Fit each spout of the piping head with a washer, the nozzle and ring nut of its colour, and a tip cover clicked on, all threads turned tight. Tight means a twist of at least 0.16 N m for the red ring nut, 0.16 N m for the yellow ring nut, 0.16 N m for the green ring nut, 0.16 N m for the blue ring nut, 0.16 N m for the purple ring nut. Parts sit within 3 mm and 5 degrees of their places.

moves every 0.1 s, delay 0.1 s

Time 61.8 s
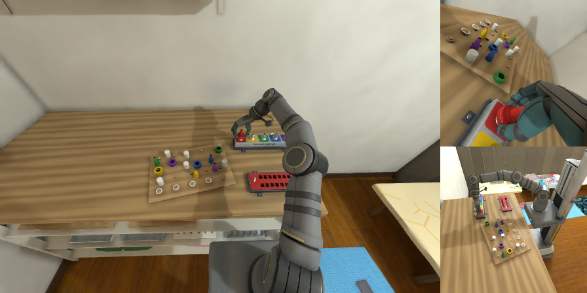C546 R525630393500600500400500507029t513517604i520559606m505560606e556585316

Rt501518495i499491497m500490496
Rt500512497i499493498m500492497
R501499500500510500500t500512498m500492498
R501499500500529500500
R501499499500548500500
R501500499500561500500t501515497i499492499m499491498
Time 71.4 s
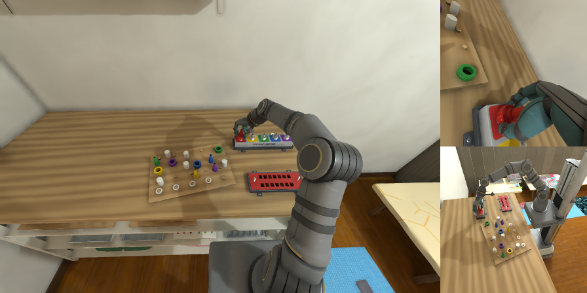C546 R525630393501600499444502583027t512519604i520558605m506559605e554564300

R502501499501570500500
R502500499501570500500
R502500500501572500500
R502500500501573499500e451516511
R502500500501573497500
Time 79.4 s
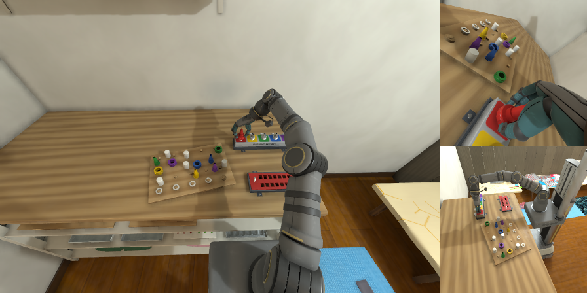C546 R525630393500600500400500510027t512519604i520559605m505558605e556585316

R501500499500560500500
R502500499500565500500
R502500499500556501500t502519495i499492498m500491497
R502500499500544501500
R502500499501533501500
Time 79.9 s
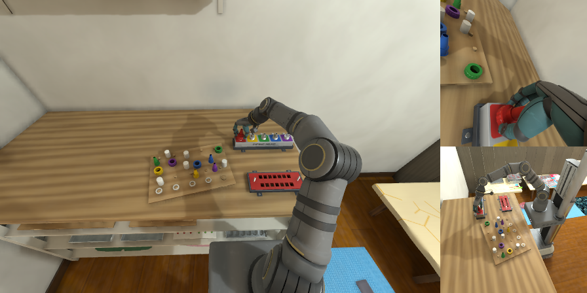C546 R525630393500600500430501572027t512518604i520558605m505558605e556567302

R502500499500528500500
R502500499500526500500
R502500499500525500500t506518496i498491498m500488496
R501499500500494500500
hold
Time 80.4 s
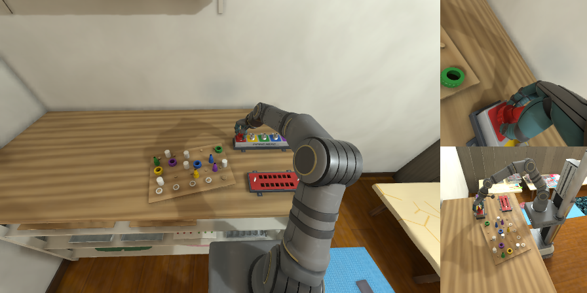C546 R525630393500600500460500592027t510519604i520558605m506560606e549560297

hold
R501500500
hold
R501500500500501500500
R501500500500506500500
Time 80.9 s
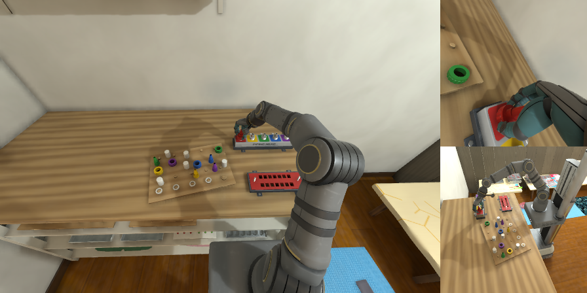C546 R525630393500600500447500585027t514519604i520558605m506559605e552562298

R501500500500510500500
R501500500500514501500
R501500500500515501500
R501500500500516500500
R501500500500514500500
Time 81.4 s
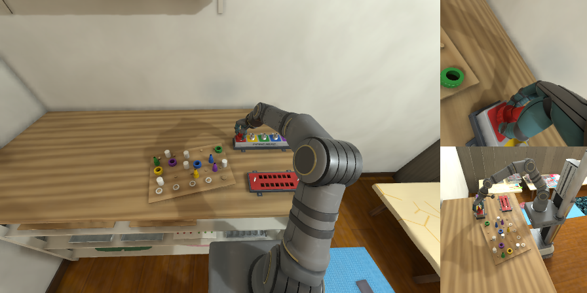C546 R525630393499600500459500591027t512519604i520558605m506559605e549560297

R502500500500512500500
R502500500500509500500
R502500500500507500500
R502500500500506500500
R502500500500506500500
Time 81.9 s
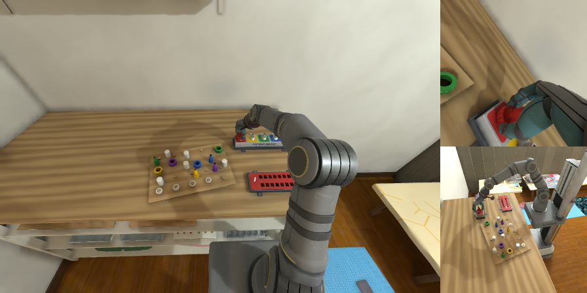C546 R525630393499600500472500596026t511519604i520557605m506559606e545559295

R502500500500506500500
R502500500500506500500
R503500500500506500500t506518495i499493498m498487495
R503500500500506500500
R503500500500506500500
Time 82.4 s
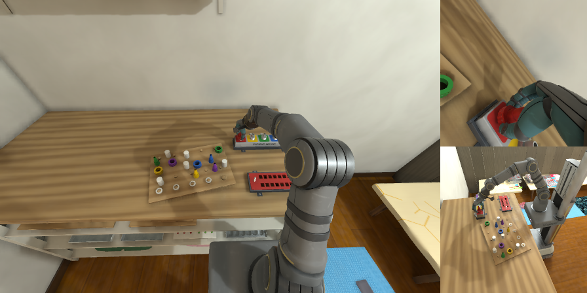C546 R525630393499600500478500598026t511519604i520557605m506559606e544558295

R503499500500506500500
R503499500500506500500
R501500500500499500500t507518495
R501500500500497500500
hold
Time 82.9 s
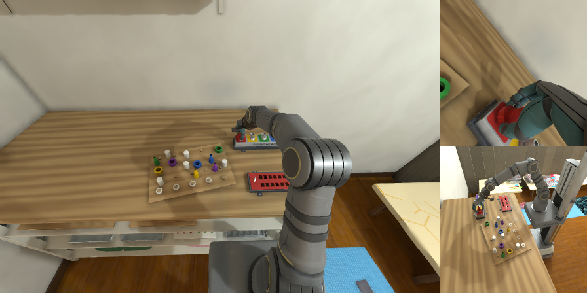C546 R525630393499600500482500598026t511519604i520557605m505559605e542558294

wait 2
Rt503509498i499497499m500493498
R501499500500500500500t499500500i501500500m500499500
R501499500500499500500t500499500i500501500m500501500
R501497500t500499500i500502500m500502500
R501491500t500498500i499502500m500502500
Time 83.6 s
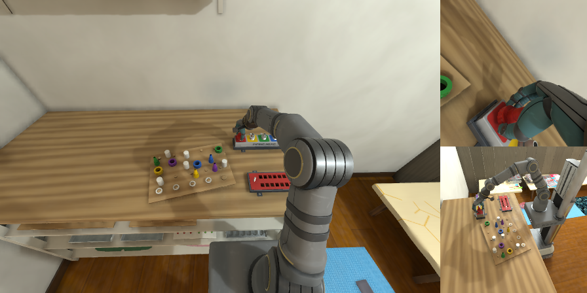C546 R525630393500600500479500598029t512518604i521558605m505561606e543558294

R501482500t501500500i499500500m500499500
R501469500m500500499
R499460497500499500500t500501500i500499500
R491461484i500501500
R482469468500497500500
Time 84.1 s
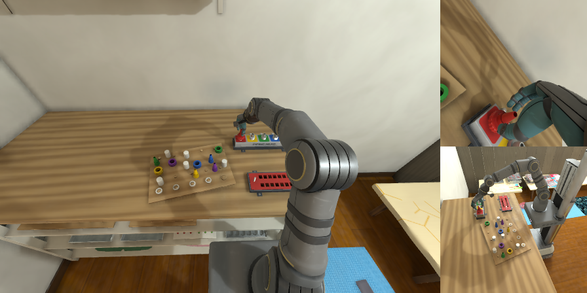C546 R525621393499600500478500598030t513517604i520559605m505562605e543557293

R474488453500496500500i500502500
R469506445500495500500m500499500
R468520442499495500500
R468527443499495500500
R472527449499496500500
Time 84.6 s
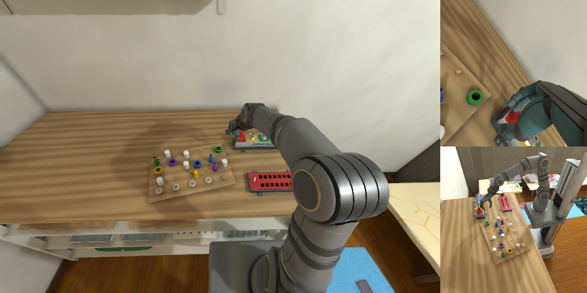C546 R514619375499600501473499596031t512518604i520561605m505561605e539551278

R476524456499496500500
R482518467499497500500
R487513476
hold
R497504493
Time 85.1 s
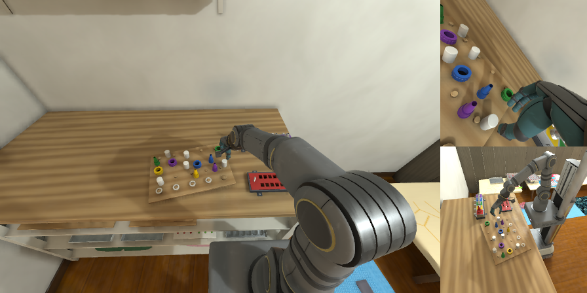C546 R506627361500600500469500595031t512518604i520561605m505561605e537548268

hold
hold
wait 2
R500506501
R500513501
R499521501500499500500
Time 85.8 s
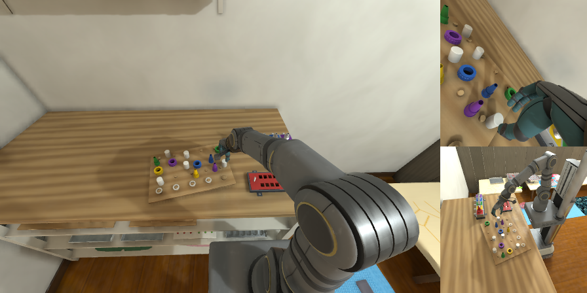C546 R505628359500600500469500595031t512518604i520561605m505561605e536548267

R500524500
R500522500
R501518500
hold
hold
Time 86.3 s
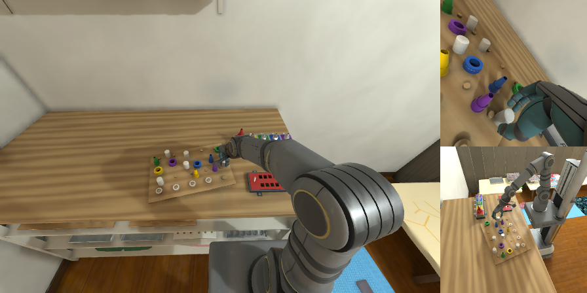C546 R505636359500600500468500595031t512518604i520561605m505561605e537549271

R500502500
Rt500503500i500498500m500498500
Rt500505500i500496500m500496500
hold
Rt500504500i500496500m500496500
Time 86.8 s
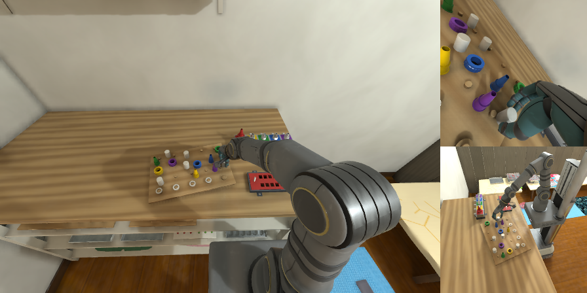C546 R505637359500600500468500595025t512521604i520559605m505558605e537549272

Rt500504500i500496500m500496500
Rt500504500i500496500m500496500
Rt500504500i500496500m500496500
Rt500499500i500498500m500501500
Rt501507498i500498499m500498499
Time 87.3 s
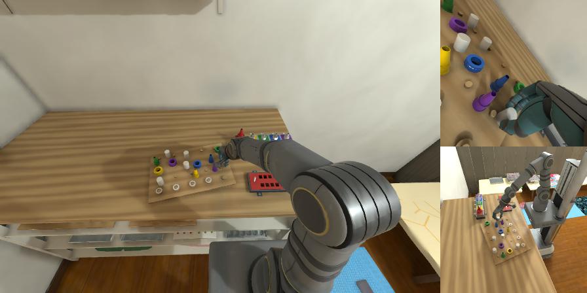C546 R505637359500600500468500595018t513524605i520554605m505554605e537549272

Rt501515495i499495498m500494497
Rt502519494i499493498m500492497
Rt501513496i499494498m500494498
Rm500493498
hold
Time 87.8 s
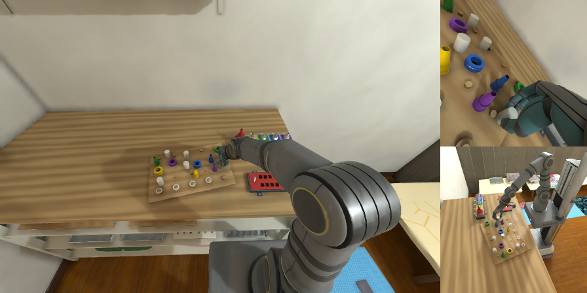C546 R505637359500600500468500595015t513526604i520553605m505555605e537549272

hold
R502494503
R505487507
R510480516
R515474524
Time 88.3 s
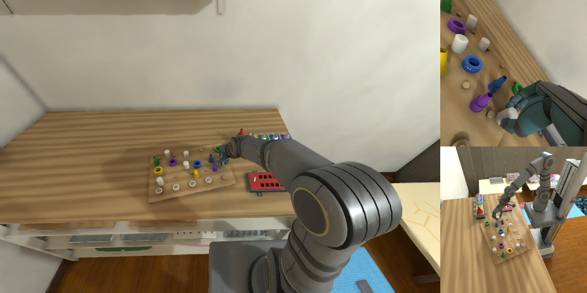C546 R506635360500600500468500595015t513526604i520553605m506555605e537549272

R520469534501499500500
R524465541
R528463545
R529462547501499500500
R530462548
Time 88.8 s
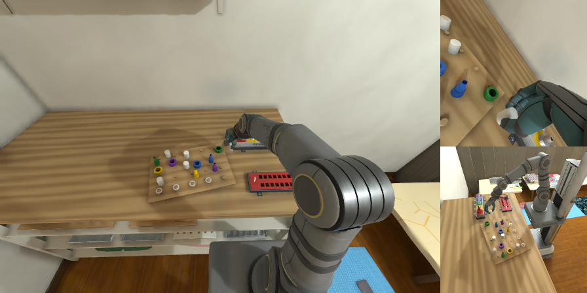C546 R514623374500600501467499594015t513526604i520553605m506555605e539550276

R529463547
R527469543501499499500
R523477536
R516490526
R510501516501500500500
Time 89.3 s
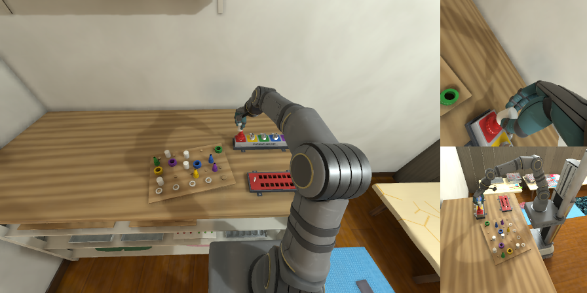C546 R524611390501600501466499594015t513526604i520553605m506555605e543554288

hold
hold
R501502501
hold
hold
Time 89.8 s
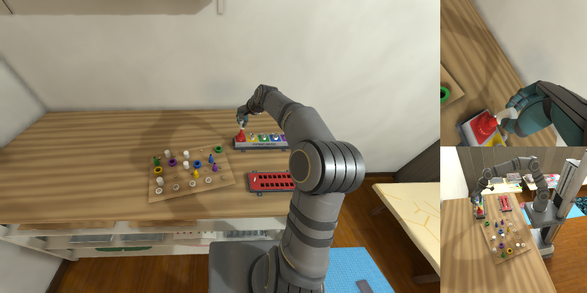C546 R525612393500600502466498594015t513526604i520553605m506555605e544556291

hold
R501503500
R500506501
R500511501
R500515501500500499500
R501516500
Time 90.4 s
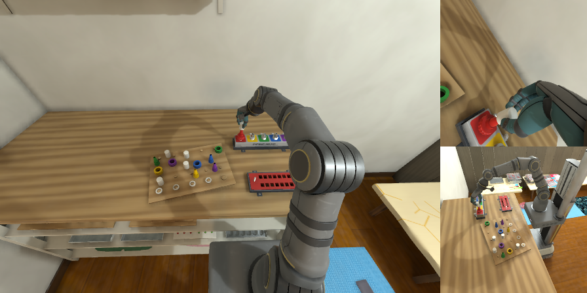C546 R525614393500600502466498594015t513526604i520553605m506555605e544556291

R501515500
R500512500
R500510500
R500507500i499495499m499492497
R500506500
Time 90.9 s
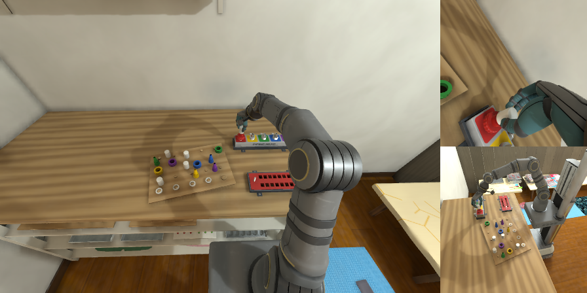C546 R525619393501600502466499594015t513526604i520553605m506555605e544557292

R501506500
R501506500
R501506500t500514495i499494498m500492496
Rt500516495i499493498m500491496
Rt501517494i499492498m500490496
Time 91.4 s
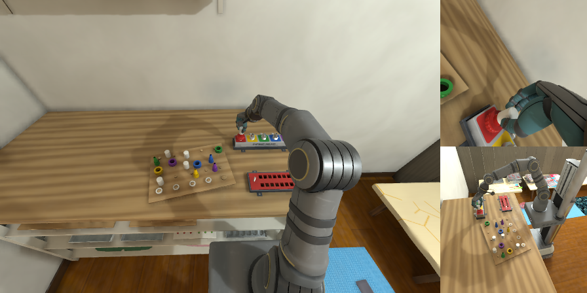C546 R525621393501600503466498594015t513526604i520553605m505554605e544557293

hold
hold
R500500501500500500500
hold
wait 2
R500500501
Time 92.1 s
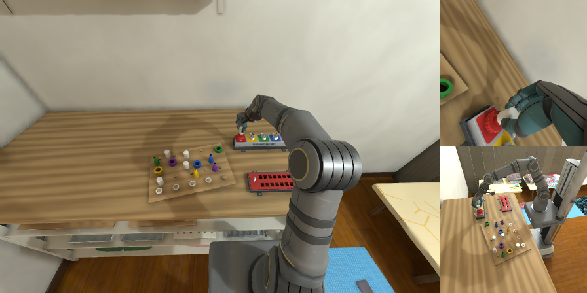C546 R525620393501600503466498594014t513526604i520552605m505554604e544557293

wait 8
R501503500t500511497i499496499m500494498
R501505500499499500500t500502500i500499500m500499500
Rt500499500i500501500m500501500
R501502500499500500500t500499500i500502500m500502500
R501496500499501501500t500498500i500502500m500502500
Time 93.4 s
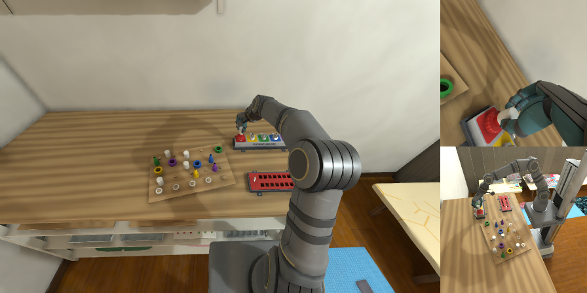C546 R525621393501600502465498594016t513525604i521553605m505555605e544557293

R501488500498501501500t500498500i500503500m500502500
R501481500t500494500i500506500m500505500
R502477500t500495500
R502482500m501503500
Rt500498500
